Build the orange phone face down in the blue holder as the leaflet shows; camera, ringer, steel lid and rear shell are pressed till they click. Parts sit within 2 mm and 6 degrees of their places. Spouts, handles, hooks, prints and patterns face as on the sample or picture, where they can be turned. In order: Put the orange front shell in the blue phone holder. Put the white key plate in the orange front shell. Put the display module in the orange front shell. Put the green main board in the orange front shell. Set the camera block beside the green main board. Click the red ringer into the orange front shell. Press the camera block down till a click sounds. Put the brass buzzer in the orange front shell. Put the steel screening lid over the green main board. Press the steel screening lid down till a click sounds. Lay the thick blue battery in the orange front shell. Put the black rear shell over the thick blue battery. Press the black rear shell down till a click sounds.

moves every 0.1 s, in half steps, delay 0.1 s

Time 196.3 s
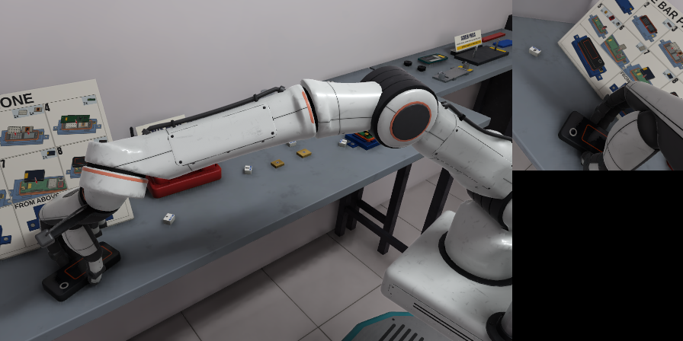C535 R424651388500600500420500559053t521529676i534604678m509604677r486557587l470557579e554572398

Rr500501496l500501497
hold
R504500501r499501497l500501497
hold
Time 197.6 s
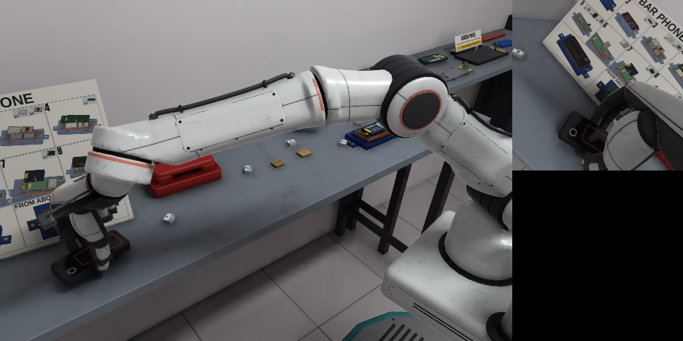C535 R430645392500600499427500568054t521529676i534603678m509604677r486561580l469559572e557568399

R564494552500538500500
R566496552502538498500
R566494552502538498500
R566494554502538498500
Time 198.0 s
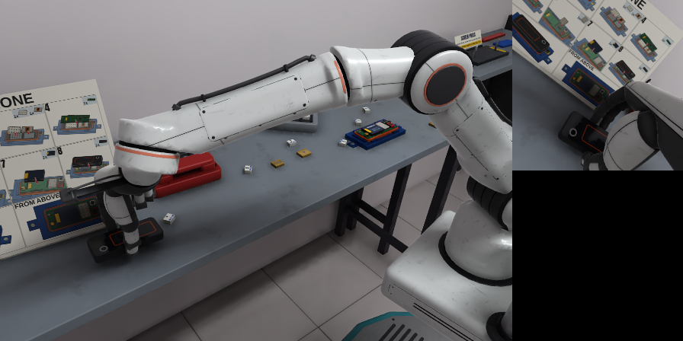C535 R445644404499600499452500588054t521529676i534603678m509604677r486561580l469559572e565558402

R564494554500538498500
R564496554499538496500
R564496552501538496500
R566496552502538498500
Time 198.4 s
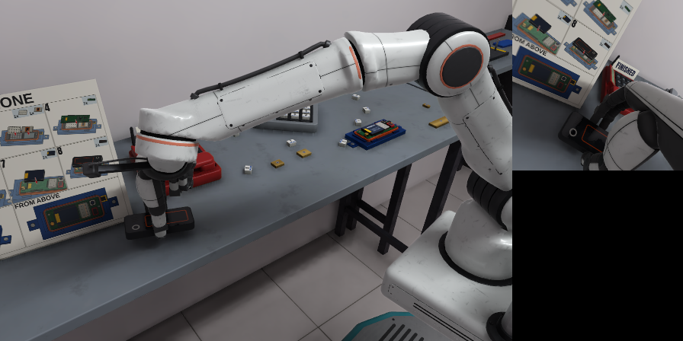C535 R459643415499600499479501598054t521529676i534603678m509604677r486561580l469559572e570553405

R566494552502538498500
R564494552501538496500
R564496552499538496500
R566496554500538498500
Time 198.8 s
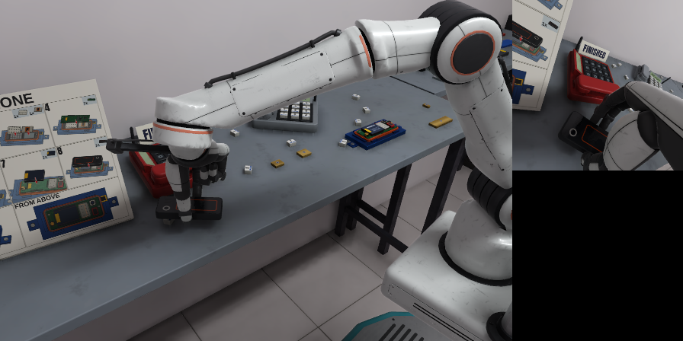C535 R473642427499600499507501600054t521529676i534603678m509604677r486561580l469559572e575549409

R566494552502538498500
R566496554502540498500
R564496552500538498500
R564496554500538498500
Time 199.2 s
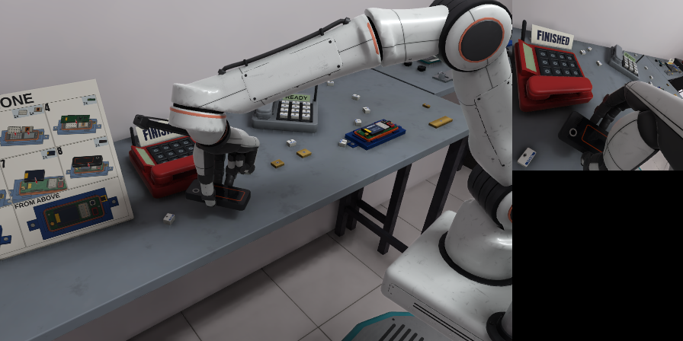C535 R486641438499600499535501594054t521529676i534603678m509604677r486561580l469559572e579546413

R566494552502538498500
R566496552501538496500
R566496554500538498500
R564496554500538498500
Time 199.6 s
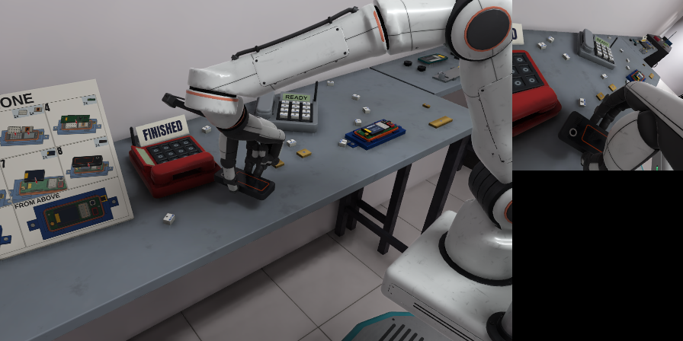C535 R500641449499600500560501580053t521529676i534603678m509604677r486561580l469559572e584543417

R566496554500538498500
R566496554500540498500
R566496552502538498500
R564496552502538498500
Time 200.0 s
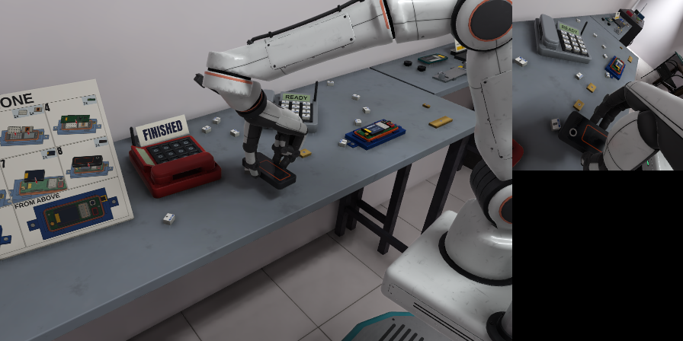C535 R514640460499600500580501560053t521529676i534603678m509604677r486561580l469559572e588541422

R566498552500538498500
R566496554500538498500
R566496554500538498500t502509499
R566496554500538498500
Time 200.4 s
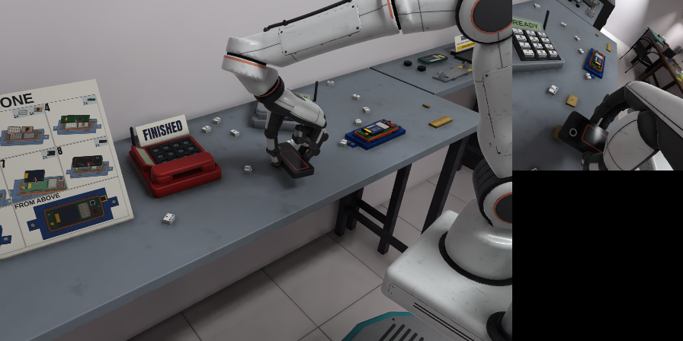C535 R528639471499600499594501534054t521529677i534603678m509604677r486561580l469559572e592540426

R566496552500538498500
R566496552502538498500
R564496552502538498500
R564496552500538498500
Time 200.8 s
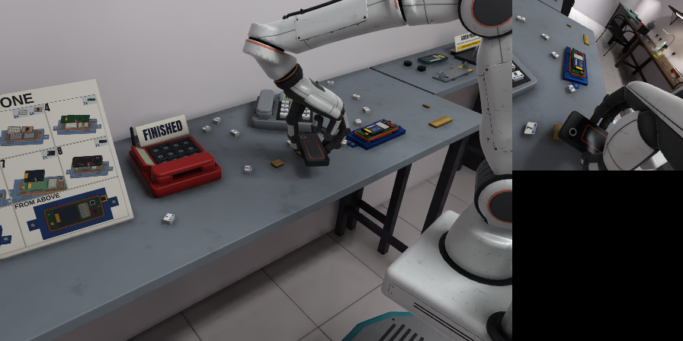C535 R541639483499600500600501506054t522529677i534603678m509604677r486561580l469559572e596539431

R566496552500538498500
R566496552500536498500
R564496552502536498500
R563498550502536498500
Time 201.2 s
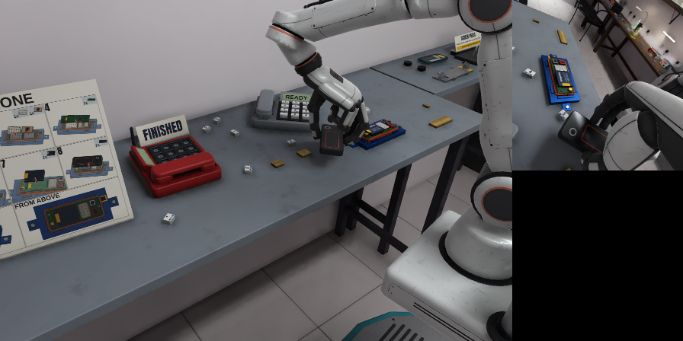C535 R556638494499600499597501477054t522529677i534603678m509604677r486561580l469559572e599540436

R563498548500536500500
R563496550500538500500
R564496552502538498500
R563496550502536498500t500509499
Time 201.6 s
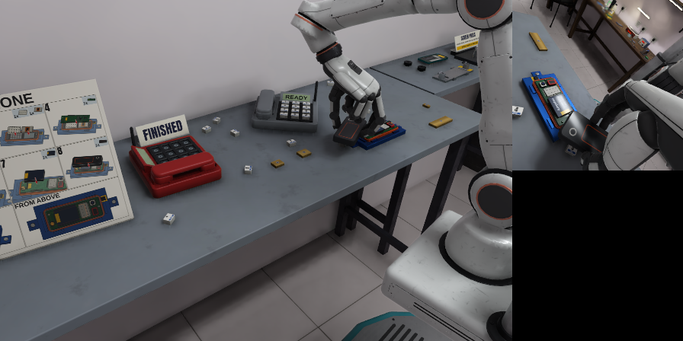C535 R569638505499600499587500450054t522529677i534603678m509604677r486561580l469559572e602541443

R563496550502536498500
R563496550500536500500
R561498548500534500500
R556498541500532498500
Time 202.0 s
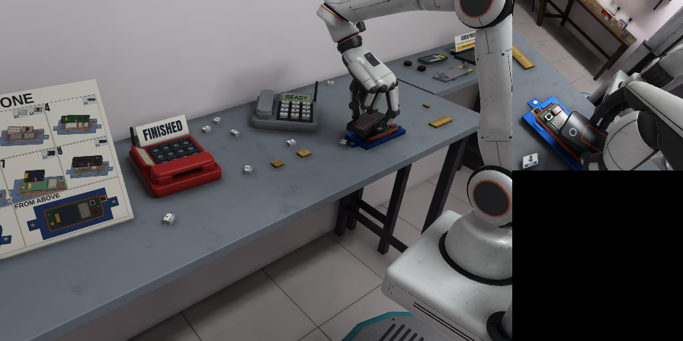C535 R581637515499600499572500431054t522529677i534603678m509604677r486561580l469559572e604542449

R542502533502524498500
R530508523502516500500
R516506509502508500500
hold
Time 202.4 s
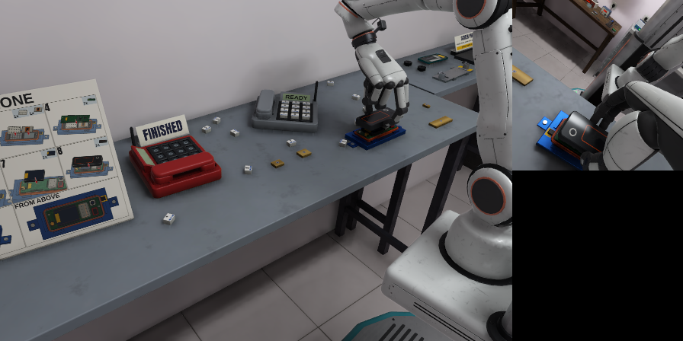C535 R590638522499600499559500419054t522529677i534603678m509604677r486561580l469559572e607545456

hold
hold
R502498500
R502500500
R502506500
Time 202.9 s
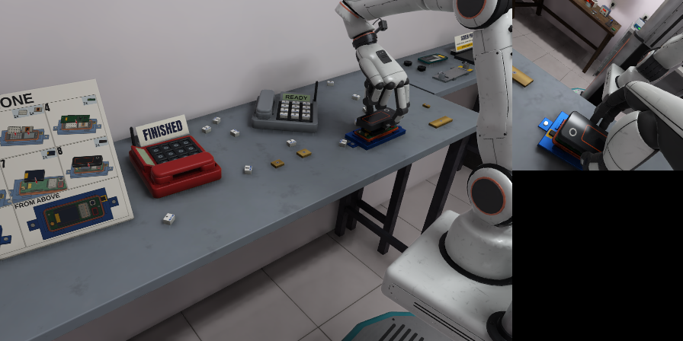C535 R590638522500600500559500419054t522529677i534603678m509604677r486561580l469559572e607545455

R500508500
R500508500
R502508500
R502508500
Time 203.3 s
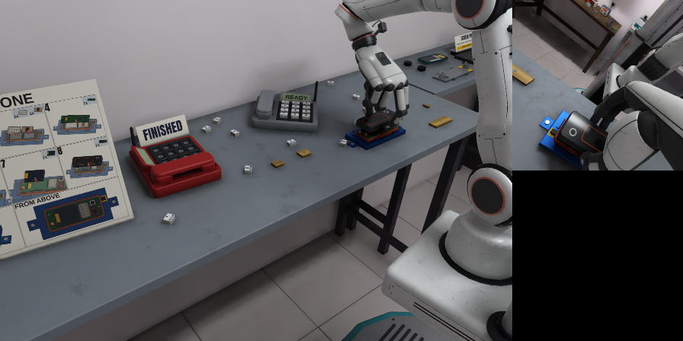C535 R590640522500600500559500419054t522529677i534603678m509604677r486561580l469559572e607545456

R502508500502500500500
R500508500
R500508498
R502508498
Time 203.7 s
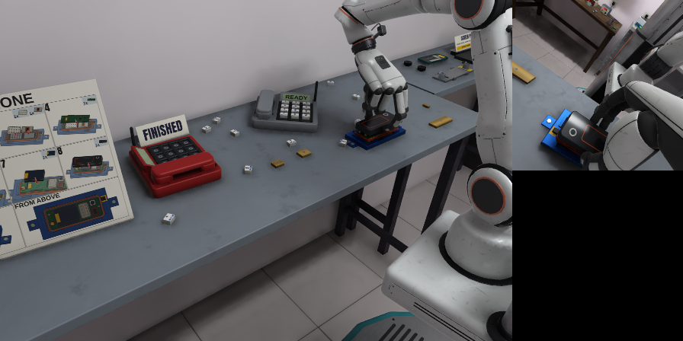C535 R590642523500600500559500419054t522529677i534603678m509604677r486561580l469559572e606545457

R502508498
R502508500t499510498
R502508500
R502508498
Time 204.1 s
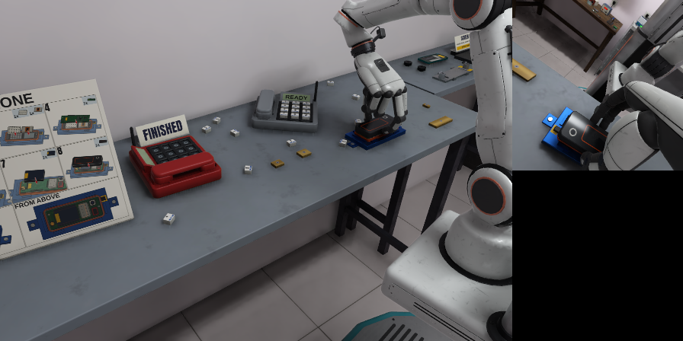C535 R590644523500600500559500419053t522529677i534603678m509604677r486561580l469559572e606546457

R502498498
hold
hold
hold
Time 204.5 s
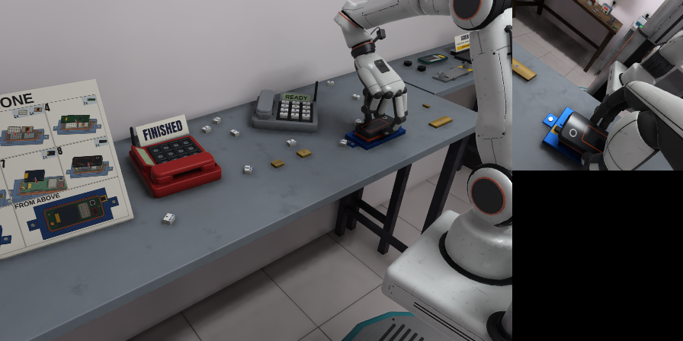C535 R590645523500600500559500419053t521529676i534603678m509604677r486561580l469559572e606546457

hold
Rt502510499i500496500
hold
R500504498t502518497i499491499m499491498r500499501l501500501
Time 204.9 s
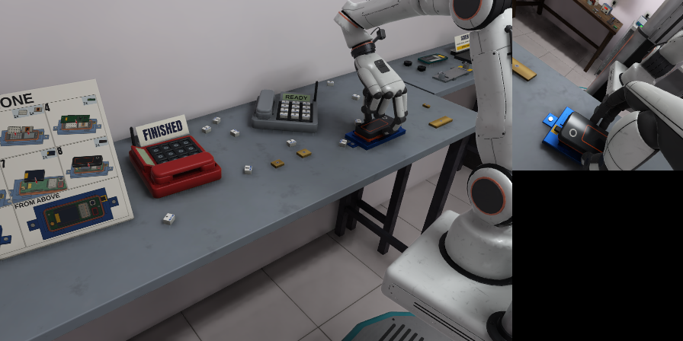C535 R590645523500600500559500419053t521529677i534603678m509604677r486561580l469559572e606546457

R500512498t503529493i498486497m499486496
R500516498t503531493i498485497m499486496
R500522500t503533492i498485497m499486496r499501499l500500499
R500526500i498485497m500487497
